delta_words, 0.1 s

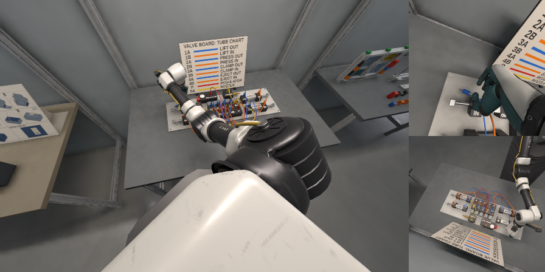R -162 617 617, -16 95 -26, 7 28 96, 10, tips 18 29 106, 18 65 108, 7 44 74, -10 40 66, -22 39 59. Base. Head -45 60. Camera 695, 0 87 50, 100 0 0

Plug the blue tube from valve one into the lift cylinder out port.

R right 1 down 17 near 2 tipnear 3 cw 4 tipright 6t501500500i500500500m500500500r500500500l500500500 B500500500
